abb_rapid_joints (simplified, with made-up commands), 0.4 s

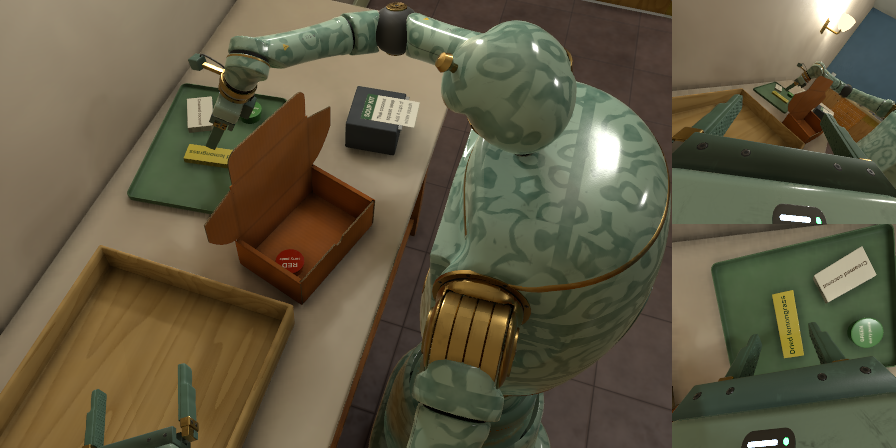R joints 82 31 -74 81 -145 90 11, 641 -166 101, 40 9 -91, 20 -98 -1, 66. L joints 1 60 29 95 -66 88 -76, 443 410 268, 48 -87 -7, -83 -48 29, 110. Torso joints 323. Base. Camera 107 622 1071, 19 -55 -82, -94 -34 0
T_ROB_R: MoveAbsJ [81.6,30.8,-73.7,80.7,-145.2,89.9,10.8], v10, fine, tool0;
T_ROB_R: g_MoveTo 66.5;
T_ROB_L: MoveAbsJ [0.6,60.1,28.6,95.2,-66.2,87.6,-76.4], v10, fine, tool0;
T_ROB_L: g_MoveTo 110.0;
Set_torso [322.5];
Set_base [0.0,0.0,0.0];

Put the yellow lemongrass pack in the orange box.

T_ROB_R: MoveAbsJ [80.9,30.2,-74.0,79.8,-146.1,89.3,11.8], v30, fine, tool0;
